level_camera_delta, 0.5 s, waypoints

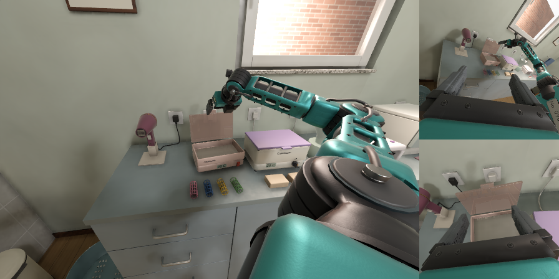R 44 190 624, -21 63 75, 96 -1 27, 94. L -327 100 37, 36 23 90, 90 -34 -28, 94. Camera 480, 0 47 88, 100 0 0

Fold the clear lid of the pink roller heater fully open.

done
